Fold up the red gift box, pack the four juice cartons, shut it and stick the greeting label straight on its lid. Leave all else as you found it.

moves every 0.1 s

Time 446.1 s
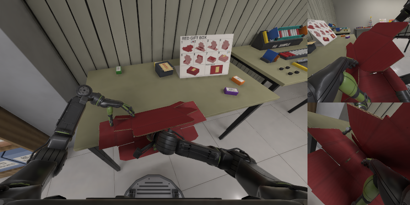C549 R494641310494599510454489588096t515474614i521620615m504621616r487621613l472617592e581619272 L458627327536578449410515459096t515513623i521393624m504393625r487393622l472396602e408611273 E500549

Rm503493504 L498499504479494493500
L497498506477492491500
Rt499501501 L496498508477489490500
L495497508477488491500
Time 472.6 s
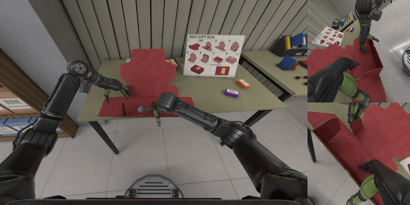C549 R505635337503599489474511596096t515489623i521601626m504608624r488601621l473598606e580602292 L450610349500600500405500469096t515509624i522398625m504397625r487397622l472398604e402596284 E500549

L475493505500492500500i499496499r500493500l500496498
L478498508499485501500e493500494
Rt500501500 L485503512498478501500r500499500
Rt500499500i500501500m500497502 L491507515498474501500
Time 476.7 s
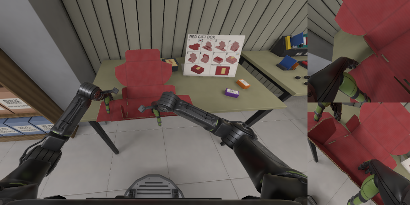C549 R505635337502599487472513595096t513489623i521595626m506605624r488594621l473596607e580602292 L430635360501600492514492401096t515512623i521394624m503403626r487393622l472396602e404608273 E500549

R503510499 L500502513499504500500m501505500
L500504506500503500500m501497500
R504510498 L501504497m500489499
L501504490500499499500m500485499
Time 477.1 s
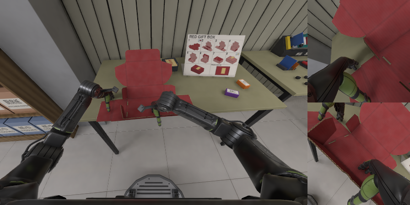C549 R505635337503599487473513595096t513489623i521597626m506605624r488594621l473596607e580601292 L430636362500600492510492401096t515512623i521394624m504407626r487393622l472396602e405607275 E500549

L501504486499497499500m500484499
L500503486499497500500m500486499
L499503488498497500500m500490499
L499503491498497500500m499495500
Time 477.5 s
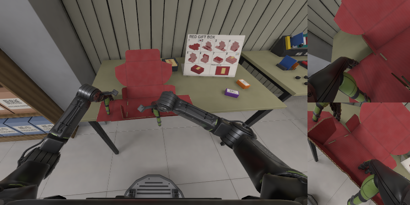C549 R505635337503599487473514595096t514490623i521597626m506605624r488594621l473596607e580601292 L430636357501600493513493401096t515512623i521392623m505389624r487393622l472396602e403609271 E500549

Li500502501m499499501
L499502497i500504501m498503501
Lm498505501
Li499504501m497507501
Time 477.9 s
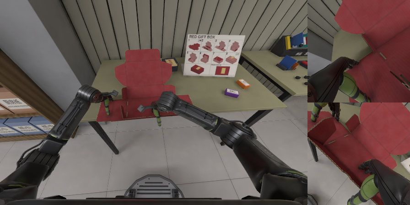C549 R505635337503599487473514595096t514490623i521597626m506605623r488594621l473596607e580601292 L430636356501600493514493401096t515513623i521394624m505386624r487393622l472396602e403609270 E500549

Lm497508502
Lm498508502
R504512499 L499503498498499500500m499508502
R503513499 Lm499508502
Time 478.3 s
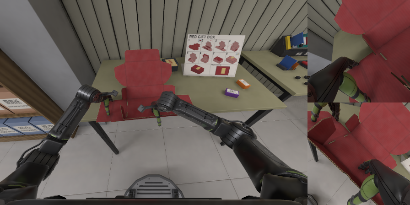C549 R505635337503599487473513595096t514489623i521597626m506604623r488594621l473596607e580601292 L430636356501600493515493401096t515512623i521397625m504390625r487393622l472396602e402609270 E500549

Li500499499m499508501
Li500498499m499509501
hold
Li500497499m499509502
R504514498 Lm499509502
Li500496499m499510502
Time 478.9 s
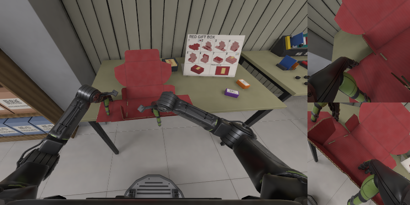C549 R505635337502599487473513595096t514489623i521597626m506604623r488594621l473596607e580602292 L430636356501600493515493401096t515512623i521396625m504391625r487393622l472396602e402609270 E500549

hold
R504515499 Lm499511502
hold
Lm499512502
hold
Li501498499m499513502
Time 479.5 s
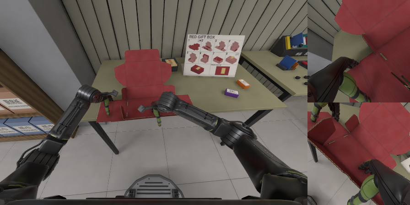C549 R505635337502599488473513595096t514489623i521597626m506604623r488594621l473596607e580602292 L430636356501600493515493401096t515512623i521394624m504391625r487393622l472396602e402609270 E500549

hold
hold
Li500501500
L500504498i499502501m500511501
hold
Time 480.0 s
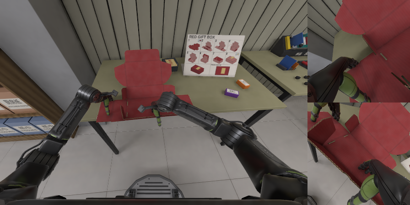C549 R505635337502599488473512595096t514489623i521597626m506604623r488594621l473596607e580602292 L430636356501600493515493401096t515512623i521393623m503394625r487393622l472396602e402609270 E500549

hold
hold
Lm500510502
hold
hold
hold
hold
Lm500510502
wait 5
R504514498
R504512498
R504511499 L500504498
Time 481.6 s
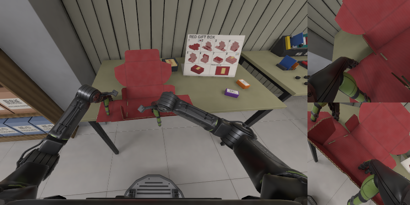C549 R505635337502599487473513595096t514489623i521597626m506604623r488594621l473596607e580602292 L430636356501600493515493401096t515512623i521394624m504394625r487393622l472396602e402609270 E500549

R504509499 L500504496
R504508499 L500504494m500509501
L500504492
L500504492
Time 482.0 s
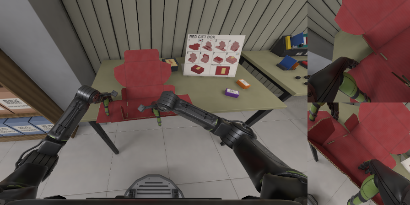C549 R505635337503599486473514595096t514489623i521597626m506604624r488594621l473596607e580601292 L430636355501600493515493401096t515512623i521394624m504395625r487393622l472396602e402609269 E500549

L500504493m500507501
hold
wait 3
R503510498 Lm500508502
R503512498
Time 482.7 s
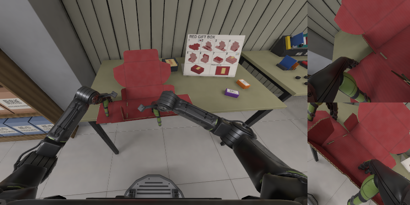C549 R505635337503599486473514595096t513489623i521597626m506603624r488594621l473596607e580601292 L430636354501600493515493401096t515512623i521394624m504394625r487393622l472396602e401609268 E500549

hold
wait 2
R503513499
R503514499
R503514498
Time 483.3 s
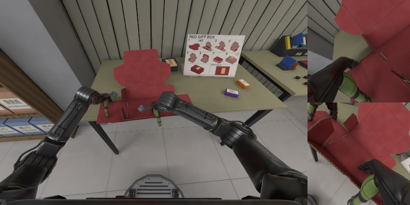C549 R505635337503599487473513595096t513488623i521597626m506603624r488594621l473596607e579602292 L430636354501600493515493401096t515512623i521394624m504393625r487393622l472396602e401609268 E500549

hold
hold
R503515499
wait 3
Lm500510501
hold
hold
L499501492500505499500
L498498485502511498500
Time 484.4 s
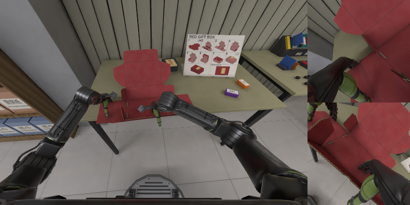C549 R505635337502599487473513595096t513488622i521597626m505602624r488594621l473596607e579602292 L429636353501600494512494401096t515512623i521394624m503393625r487393622l472396602e400609267 E500549

L496493478504518497500
L495488473507523496500m502511502
R503514498 L494486471508526496500m502505501
L493485471509526496500m500494499
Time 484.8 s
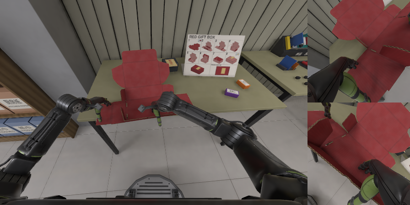C549 R505635337502599487473513595096t513488622i521597626m506603624r488594621l473596607e580602292 L427632343505600503480504402096t515512623i521394624m504402627r487393622l472396602e388604252 E500549

L493485472509526496500m500492499
R504515499 L493486472508526496500
L492486472508526496500
L493486474509525496500e489482471
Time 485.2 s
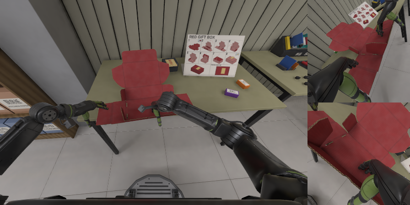C549 R505635337502599487473513595096t513488622i521597626m506603624r488594621l473596607e580602292 L425625330514598512445518419096t515512623i521394624m504395626r487393622l472396602e376591237 E500549

L494488475509524495500e498496474
L495494475510521495500e506509475
L500509478512511492500
L506527481513499488500
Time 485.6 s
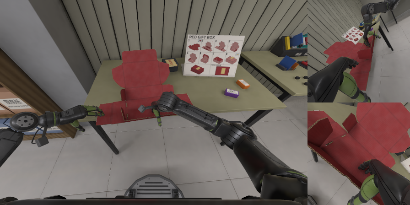C549 R505635337502599487473513595096t513488622i521597626m506603624r488594621l473596607e580602292 L424624320527593523427536442096t515512623i521394624m504394626r487393622l472396602e379595224 E500549

L510541481514490486500
L511547483515486485500
L511549487514487485500
L511549492513489486500
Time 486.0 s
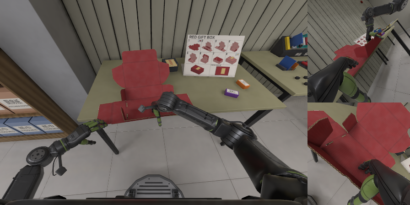C549 R505635338502599487473513595096t513488622i521597626m506603624r488594621l473596607e580602292 L428643313541577548449564442096t515512623i521394624m504394626r487393622l472396602e406616205 E500549

L508546500512493489500
R503516499 L505540508510498492500
L501528518506500495500
L499517524503500498500
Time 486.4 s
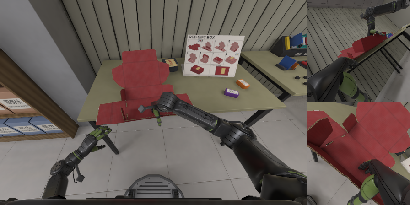C549 R505635338502599488473512595096t513488622i521597626m506603624r488594621l473596607e580602292 L430659316548562562463578450096t515512623i521394624m504394626r487393622l472396602e423627212 E500549

L498509523
L498505518
L498502510
L499500504
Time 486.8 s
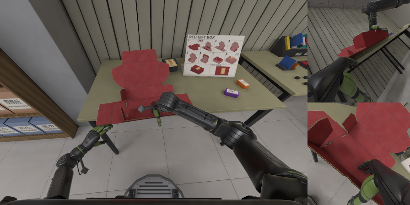C549 R505635337502599488473512595096t513488622i521597626m506603624r488594621l473596607e580602292 L430662323548561563463579451096t515512623i521394624m504394626r487393622l472396602e423629219 E500549

hold
hold
hold
hold
L500501501
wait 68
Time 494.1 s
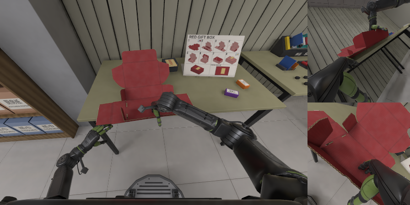C549 R505635337502599488473512595096t513488622i521597626m506603624r488594621l473596607e580602292 L429662323548562563463579451096t515512623i521394624m504394626r487393622l472396602e423629219 E500549

L500494501
L500486501
L499479501e492495491
L499474502m500499499e489494491
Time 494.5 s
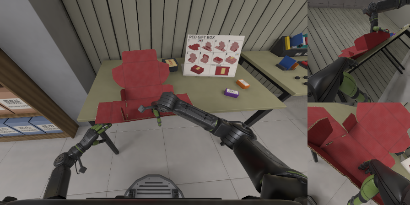C549 R505635337502599488473512595096t513488622i521597626m506603624r488594621l473596607e580602292 L429657323548562563462579451096t515512623i521394624m504395626r487393622l472396602e421628217 E500549

L499474505500503500500
L498477510500507499500
L496478517498510497500
L495477523494511494500m499498500
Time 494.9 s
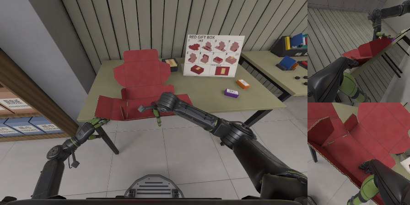C549 R505635338502599488473512596096t514488623i520599626m505604623r488594621l473596607e580602292 L428646326554561557460579454096t515512623i521394624m504395625r487393622l472396602e414625221 E500549

R504515498 L497474524488509488500
L500471523482506483500
L505472522479502483500
L511475523478497484500e483489514
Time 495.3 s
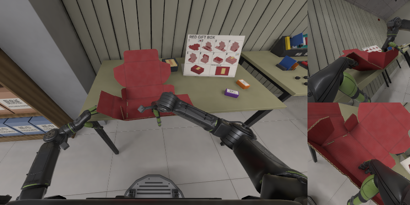C549 R505635337503599488473512596096t514488623i520599626m505604623r488594621l473596607e580602292 L429634335572559537472574438096t515512623i521396625m503393625r487393622l472396602e404621233 E500549

L516478523477494485500i501497499m501501500
L518480523476492487500i501496499
L519481524475491487500
L519482524475491487500i501497499
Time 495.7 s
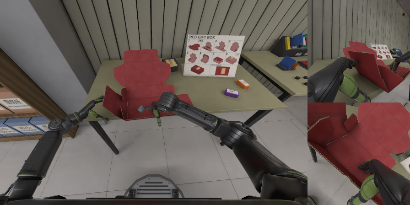C549 R505635337503599488473512596096t514488623i520599626m505604623r488594621l473596607e580602292 L436625345580554526494550414096t515512623i521394624m504394625r487393622l472396602e396615239 E500549

L516483523475490489500
L513484523474490491500
L510486523474490491500
L507489523475489491500
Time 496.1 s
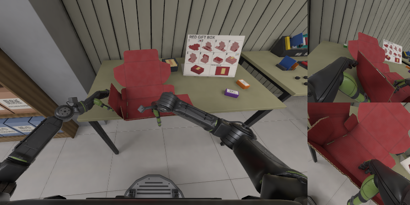C549 R505635337503599488473512596096t514488623i520599626m505604623r488594621l473596607e580602292 L442618354585550519514514402096t515512623i521393624m504394625r487393622l472396602e384601249 E500549

L503497523475487490500i501500500
L499506524476487489500
L498510525477489488500i500501500
L499511525478493488500t502498501
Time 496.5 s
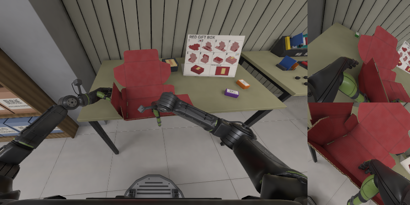C549 R505635337503599488473512596096t514488623i520599626m505604623r488594621l473596607e580602292 L441619364589541518530475408096t514514622i522393624m504394625r487393622l472396602e385597260 E500549

L502510526479503488500i499501500
L506507525483512488500
L509504522487515490500t502498501
L510503519489514492500
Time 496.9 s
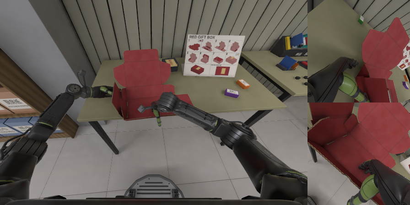C549 R505635337503599488473512596096t514488623i520599626m505604623r488594621l473596607e580602292 L443621373596526497512448416096t514513623i521394624m504394625r487393622l472396602e398597278 E500549

L513502516491512493500t503497501
L520501511494507496500
L522501507497503498500
L518501504
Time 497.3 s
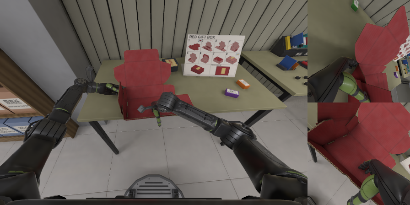C549 R505635337503599488473512596096t514488623i520599626m505604623r488594621l473596607e580602292 L450621378597517482496440420096t515513622i521394624m504394625r487393622l472396602e409593291 E500549

L512501503
L506501502t503497501
Lt504496501
hold
